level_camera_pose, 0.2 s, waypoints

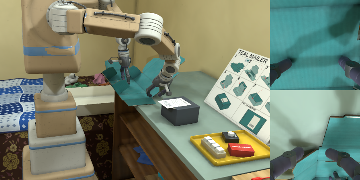R 125 491 1308, -20 81 56, -95 -1 -32, 33, tips 0 -25 146, 0 24 146. L -25 499 1508, 10 99 4, -31 0 95, 73, tips 0 45 146, 0 -44 145. Base. Camera 1336, 2 34 94, 100 -5 0
R531623577480581556405499468033t500500500i500500500 L494625627510599504469500595073t500500500i500500500 B500500500

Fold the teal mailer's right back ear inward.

R529625582477572566406500467035t500499500i500501501 L494626627510599504468499595072t500499500i500500501
